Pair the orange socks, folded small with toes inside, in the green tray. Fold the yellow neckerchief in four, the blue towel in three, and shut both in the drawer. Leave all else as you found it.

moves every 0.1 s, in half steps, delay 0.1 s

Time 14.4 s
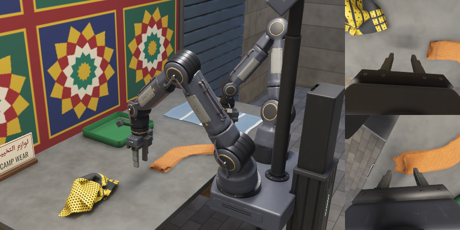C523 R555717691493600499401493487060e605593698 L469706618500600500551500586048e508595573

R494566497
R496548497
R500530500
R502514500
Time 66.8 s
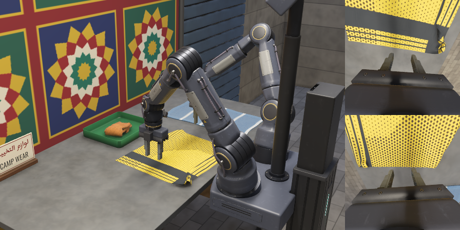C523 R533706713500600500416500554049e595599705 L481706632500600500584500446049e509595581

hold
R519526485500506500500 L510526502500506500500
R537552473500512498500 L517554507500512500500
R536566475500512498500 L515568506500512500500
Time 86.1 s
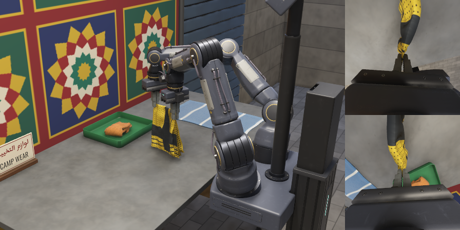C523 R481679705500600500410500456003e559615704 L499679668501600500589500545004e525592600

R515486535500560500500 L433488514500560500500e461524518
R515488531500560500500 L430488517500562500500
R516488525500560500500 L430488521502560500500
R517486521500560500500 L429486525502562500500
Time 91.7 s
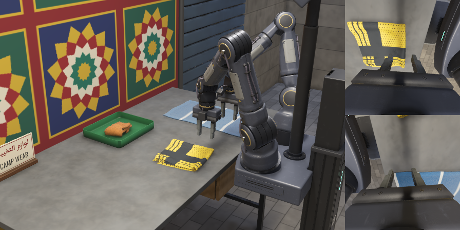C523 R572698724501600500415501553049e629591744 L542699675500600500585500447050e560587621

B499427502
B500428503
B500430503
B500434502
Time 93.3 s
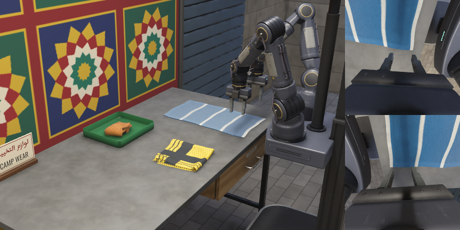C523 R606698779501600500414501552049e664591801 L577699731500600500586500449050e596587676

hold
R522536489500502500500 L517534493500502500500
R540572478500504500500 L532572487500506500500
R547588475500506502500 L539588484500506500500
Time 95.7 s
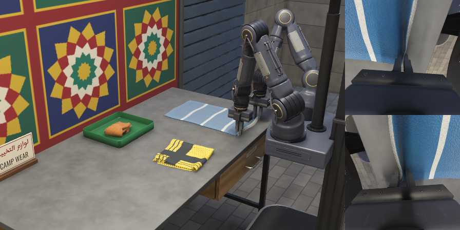C523 R612726777500600500417500555016e640600802 L581726731500600500583501445006e585595702

R500504502500500500492
R500502502 L498502500498500500490
R500502500498500498493
R502502500 L500502500500500500500
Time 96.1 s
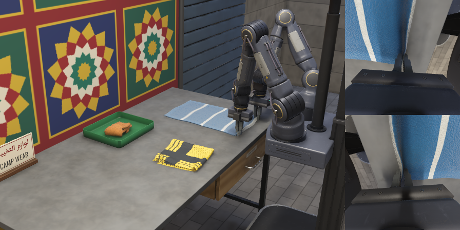C523 R611726777499600500417499555008e641600803 L581726731500600500583500445004e585595702

hold
hold
hold
hold
R504458499 L500458498
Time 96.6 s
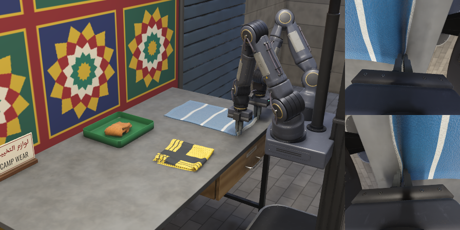C523 R611726777500600500417500555006e641600803 L581726731500600500583500445004e585595702

R506414499 L503414496
R507390495 L507388495
R507388495 L507388495
R505390497500500500490 L505392497
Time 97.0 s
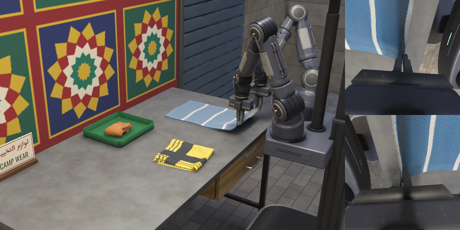C523 R612704777500600500417500555006e662592801 L581704730499600500583501445004e593588681

R502396498 L502398498
R489416506 L489418506
R473448518 L473448518
R448496536 L448496536
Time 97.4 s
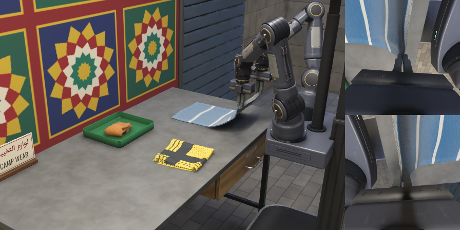C523 R610690779499600500417500555004e673589797 L579690732500600500583500445004e598586671

R430530548 L427532549
R425554551 L423554549
R430562548 L428562545
R439568541 L439568541e451532579
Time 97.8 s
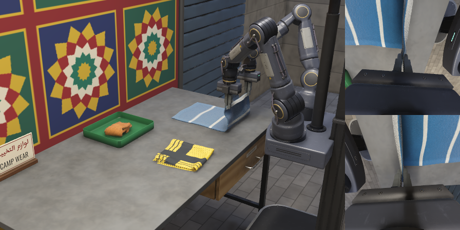C523 R594699789500600499417501555004e656595805 L564699742500600499583499445004e588590687

R444572536 L445572538
R455568529 L455568529
R464562523 L464564523
R477554515 L477556515
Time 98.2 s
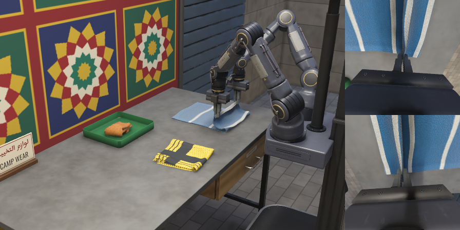C523 R584714796500600500417500555004e642604810 L553714749500600500583500445004e578599700

R487548508502500500510 L487548508500500500510
R493534507500500500504 L491534505500500500504
R493518505500500500513 L491518505502500500513
R495506503 L493506503
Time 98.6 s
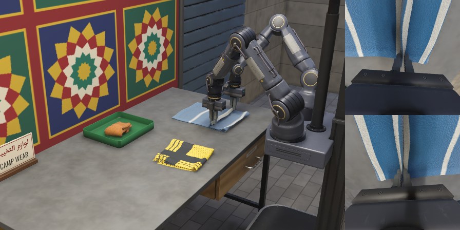C523 R581722797500600500417500555009e636609812 L550722751500600500583500445014e574603705

R493498503500500500517 L495498503500500500512
R493490505 L495490505
R491480505 L493480507
R484456510 L484456510
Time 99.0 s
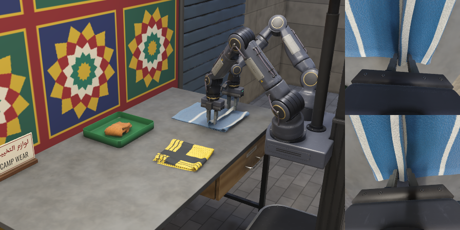C523 R580720799501600500417501555026e636609812 L549720752500600500583500445026e574603705

R473438516502500502506 L473438516500500500505
R453448531 L453446531
R432470544500500500506 L432472544500500500506
R416490555 L416492555
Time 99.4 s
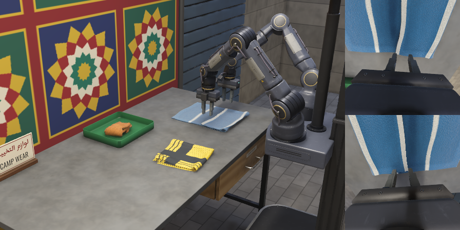C523 R570710805500600500417500555038e636609812 L539710758500600500583500445037e572605705

R412500559500500500506 L412500559500500500506
R412502559 L412502559
R411502561500500500506 L409502560502500502507
R414502557 L412502559
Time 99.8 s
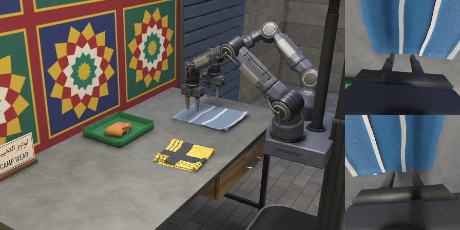C523 R548711819501600499417501555050e623622814 L517711772501600500583499445050e563619715

R419502554502500502500 L419500554
R444500536 L446498536
R475498514 L477498515
hold
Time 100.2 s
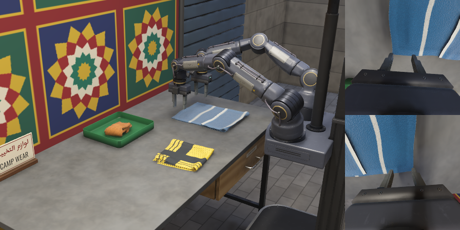C523 R538711825500600500416501555050e614633812 L508711779501600500583499445050e559632723

hold
hold
hold
R488528512500498500500 L490526513500498500500
R476556525 L480556521500496500500
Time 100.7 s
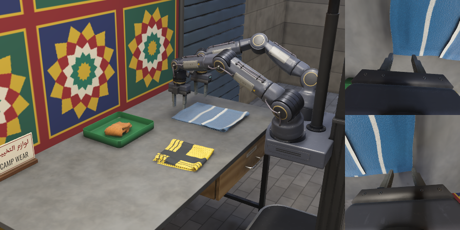C523 R538711826500600500416500555050e613635812 L508711779500600500584500445050e559635724

R480572521 L483572516
R495560507 L493558505
R502540498 L502540498
R505528497502498500500 L504528499
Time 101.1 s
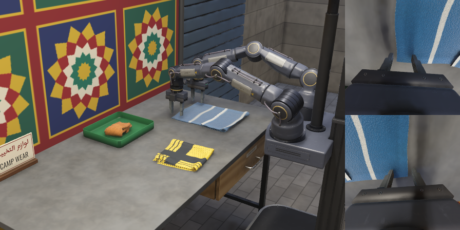C523 R535725829500600500416500554050e609645812 L505725782500600500584500446050e557645727

R502512498 L502514498
hold
hold
R505508497500500500491 L505508497500500500490
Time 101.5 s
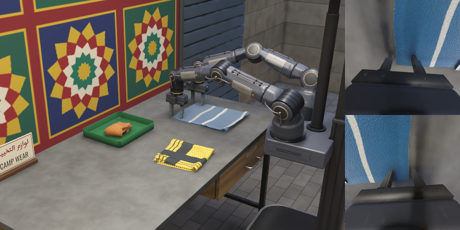C523 R535726829500600500416500554050e608645812 L505726782500600500584500446050e557646727

R509508495500500500477 L507508493500500500477
R513508492 L511508492
R516508490500500500464 L516506490500500502463
R513508492e510494512 L513506492
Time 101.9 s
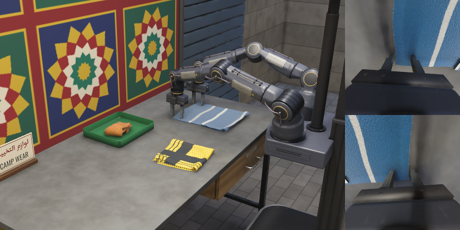C523 R537726828501600500416501554029e610643813 L506726781501600500584499446032e557643726

R511508494502500502490 L511508492502500502490
R513508492502500500493 L511508492500500500493
R516508490500500500494 L516508488500500500493
L513508492500502500493
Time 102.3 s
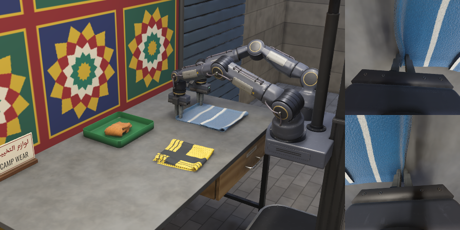C523 R539726827500600500416499554005e612641814 L508726780499600500585501447014e558639725

L509508493498502500493
R507506497 L505506497498500498493
R507506497500500498490 L503506496500500500495
L505504497500500500500
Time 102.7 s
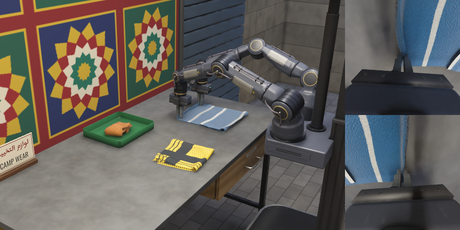C523 R539726826499600500416499554004e612640815 L509726779500600500584500446006e558638724

R505504497
hold
hold
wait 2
R516470488 L516470488
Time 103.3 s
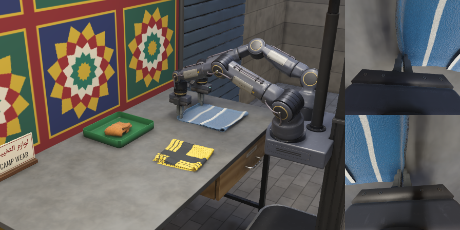C523 R539726826500600500416500554004e612640814 L509726779500600500584500446004e558638724

R529436482 L527436480
R534416477 L534414477
R538418476 L538416476
R545426471 L545426471
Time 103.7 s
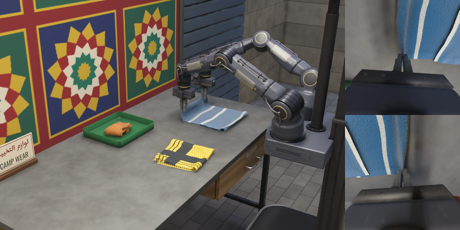C523 R547710822500600500416500554004e620627814 L516710774499600500584501446004e562623718

R556434464 L554434464
R568444456 L568446456
R575458451 L577458451e544432454
R581474448 L581474446e546438455
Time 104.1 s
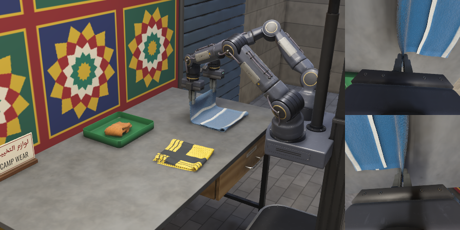C523 R559700814500600501416500554004e632612813 L529700767499600500584501446004e570607708

R579492448 L577492448
R577512449 L575512451
R575528451 L575528451
R574538453 L575538451
